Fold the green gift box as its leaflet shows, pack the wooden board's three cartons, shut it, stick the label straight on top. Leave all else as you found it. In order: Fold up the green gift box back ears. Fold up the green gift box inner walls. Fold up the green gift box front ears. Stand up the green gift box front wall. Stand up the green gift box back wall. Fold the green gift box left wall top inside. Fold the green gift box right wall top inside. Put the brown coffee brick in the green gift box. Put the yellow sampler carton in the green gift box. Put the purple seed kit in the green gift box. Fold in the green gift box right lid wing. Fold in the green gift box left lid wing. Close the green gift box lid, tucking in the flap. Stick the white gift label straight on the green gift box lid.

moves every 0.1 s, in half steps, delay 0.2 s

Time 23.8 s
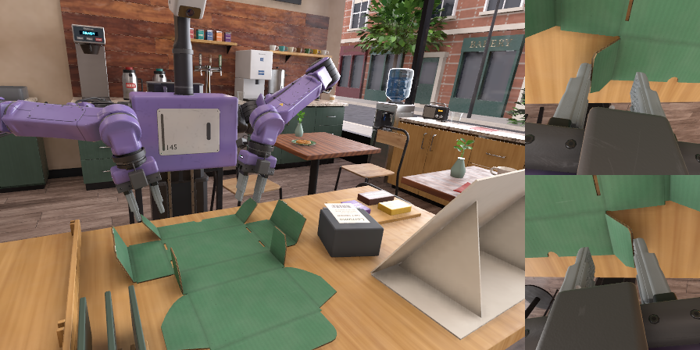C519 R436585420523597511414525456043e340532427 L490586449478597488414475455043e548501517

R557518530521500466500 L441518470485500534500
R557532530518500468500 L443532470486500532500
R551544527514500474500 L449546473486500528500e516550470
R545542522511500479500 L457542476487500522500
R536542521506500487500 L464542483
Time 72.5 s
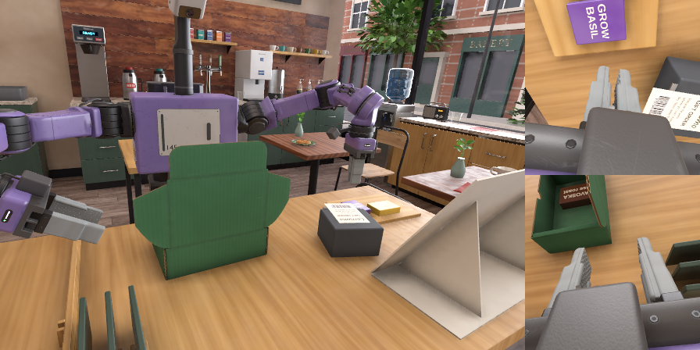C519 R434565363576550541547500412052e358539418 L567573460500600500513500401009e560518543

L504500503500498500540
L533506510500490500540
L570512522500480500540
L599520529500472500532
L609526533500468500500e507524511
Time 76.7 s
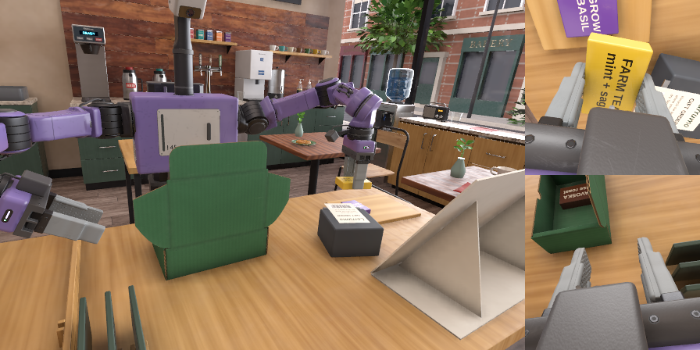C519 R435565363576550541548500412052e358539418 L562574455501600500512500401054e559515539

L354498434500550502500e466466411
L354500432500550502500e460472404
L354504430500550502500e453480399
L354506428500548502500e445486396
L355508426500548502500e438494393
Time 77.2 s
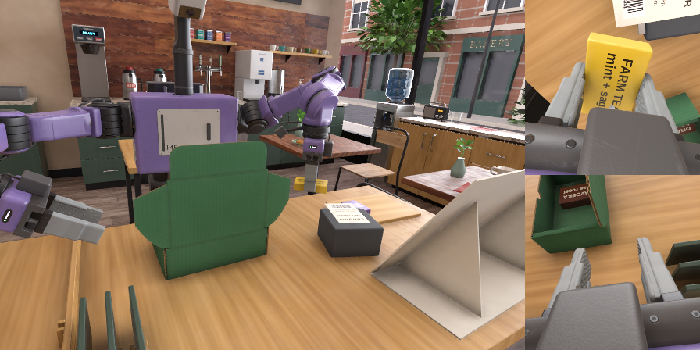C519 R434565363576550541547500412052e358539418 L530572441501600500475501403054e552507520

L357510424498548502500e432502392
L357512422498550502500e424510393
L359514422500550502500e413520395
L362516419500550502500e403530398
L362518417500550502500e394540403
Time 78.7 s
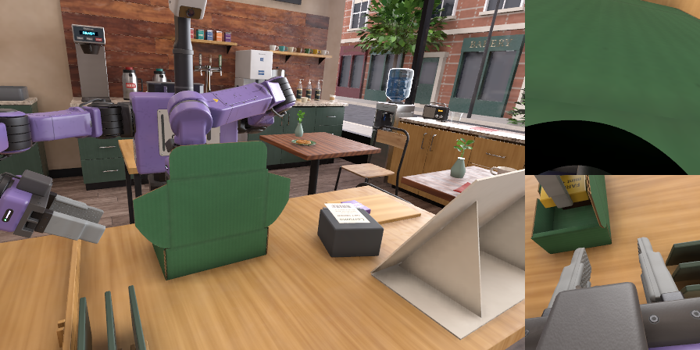C519 R435565364576550541548500412052e358539418 L463578402500600500412500453054e508517473

L502602500e506548487
L502578500e505540491
L502548500498502500512
L500520502
hold
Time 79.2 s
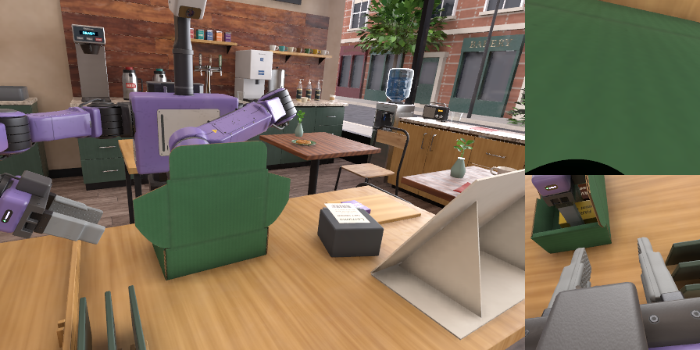C519 R435565363576550541547500412052e358539418 L463597402500600501412500453054e509526470

hold
L500500500
hold
L500500500
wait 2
L500462502
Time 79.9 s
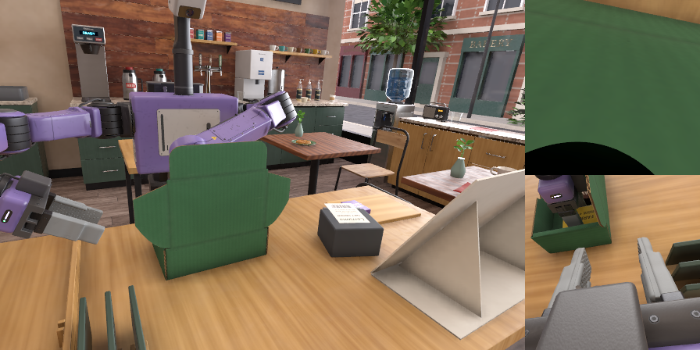C519 R434565363576550541547500412052e358539418 L463600402500600500412500453066e509527470

L500422502
L497390504e498452512
L505392509
L546414530
L592440555e592452555
L627460574502500500500e621462573
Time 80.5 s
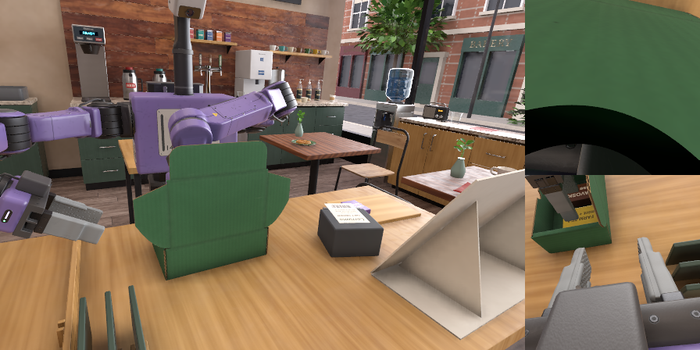C519 R434565363576550541548500412052e358539418 L463584403500600499412500453066e510519472

L640472581502502500500e624476583
L642480584e617486592
L638486583e608494599
L638492583502502498500e597504604
L640494583502502498503e588512609
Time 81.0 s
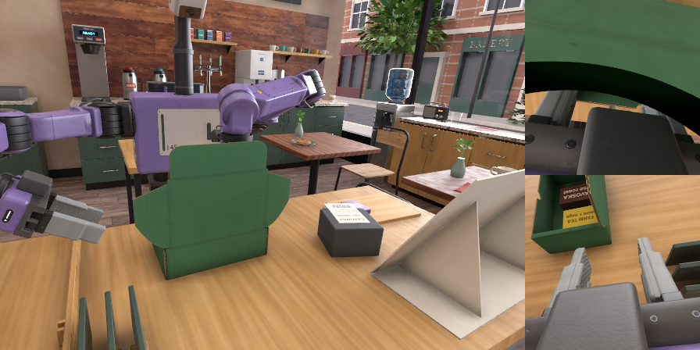C519 R435565363576550541548500412052e358539418 L488574417500600499411499454066e533511488

L642498586502504500500e580522612
L642502584e569528614
L640506583e559534613
L640508583502502498504e548540609
L640512583e540546608
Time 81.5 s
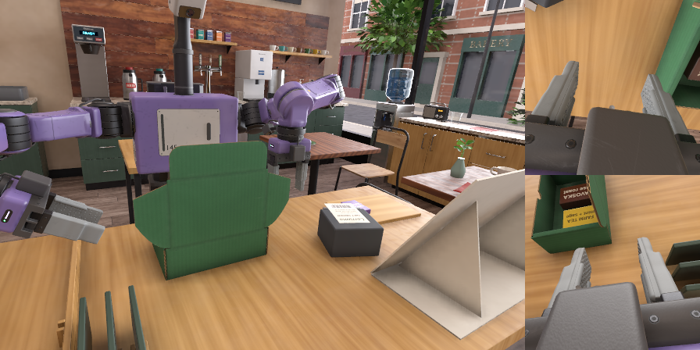C519 R434565363576550541548500412052e358539418 L519572435499600499410499456069e553514513

L640516583502502498500e530552605
L640522583
L640528583502502498500
L636538581502502498500
L627546576
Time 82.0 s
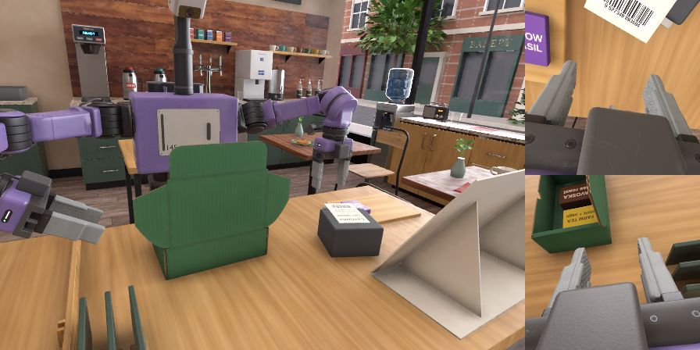C519 R434565363576550541548500412052e358539418 L550575454499600499410499457073e562525537

L588536552
hold
L511506508500502498500
hold
hold
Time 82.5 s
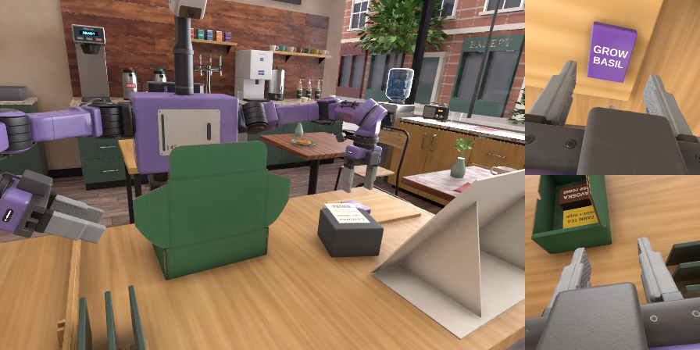C519 R435565364576550541547500412052e358539418 L573582467499600500409499458073e562533550

L502522500
L502544500
L502560500
L500562500500502500500
L500554500
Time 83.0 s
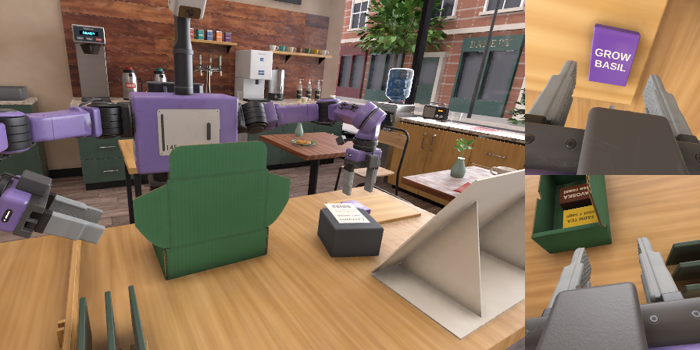C519 R434565364576550541547500412052e358539418 L574585467500600500409500458073e563534551

L500546500
L500530500500500500500
L500516500
L500504500
hold
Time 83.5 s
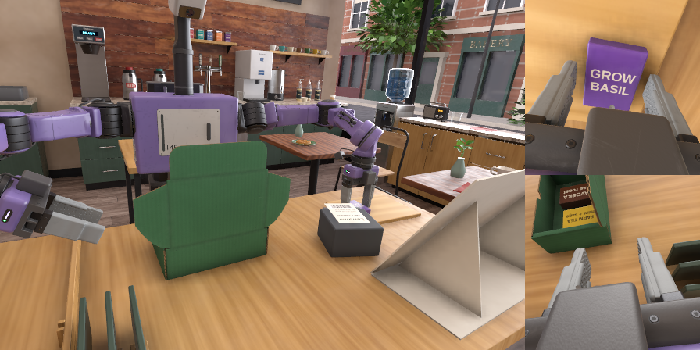C519 R434565363576550541547500412052e358539418 L574597467500600500409500459073e563536550

L500500502500500500480
L500500500
hold
hold
hold
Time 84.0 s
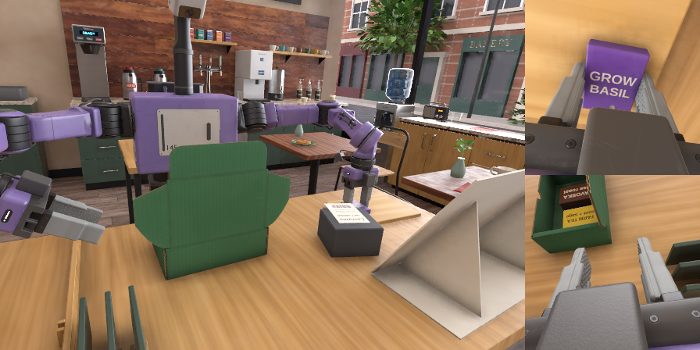C519 R434565363576550541547500412052e358539418 L574598467500600500409500459054e563536550

hold
L500480500500500500497
L494454497
L474414484e499482490
L445392470e500470474
L412396450500498500500e499456449
L388418434e497448435
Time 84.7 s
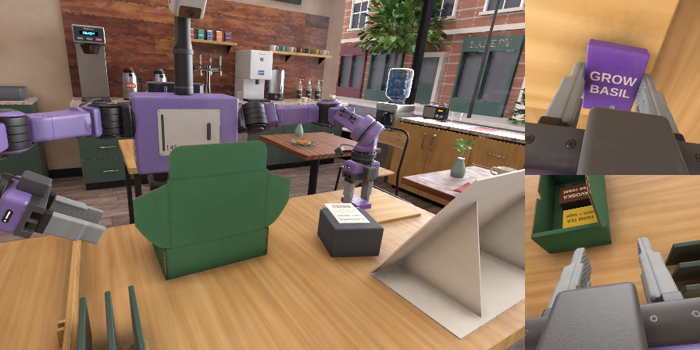C519 R435565363576550541548500412052e358539418 L573591467500600500409500459054e563534550

L371448424
L364466419500498500500
L360482419500496502500
L358490418500496502500e468452393
L358498418500496502500e460460390
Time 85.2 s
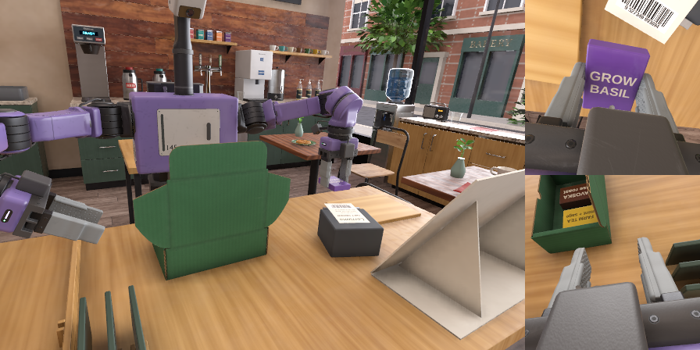C519 R434565363576550541547500412052e358539418 L548574452501600500409501458054e561523535

L358504416e451468384
L358510416e439470385
L358514416498498502500e429478385
L358518416498496502500e420490386
L360520415e410498389
